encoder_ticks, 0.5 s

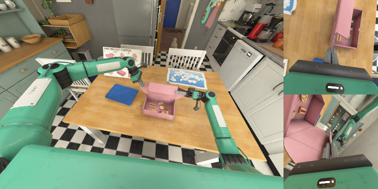R joints 21 26 -9 86 115 -77 -31, 610 -186 196, 12 99 0, -70 9 71, 6. L joints 84 29 -95 79 108 -62 -54, 674 59 180, -3 -47 -88, -99 12 -3, 2. Torso joints 660. Base. Head 6 49. Camera 133 8 688, 65 7 -75, 11 -99 0
2288,2343,1949,3024,3355,1167,1695,6,3006,2378,970,2946,3271,1343,1436,2,660,0,0,2048,2119,2601

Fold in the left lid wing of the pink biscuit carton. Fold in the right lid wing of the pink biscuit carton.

2285,2361,1933,3047,3368,1188,1864,24,3006,2378,970,2948,3270,1343,1437,0,660,0,0,2048,2117,2600
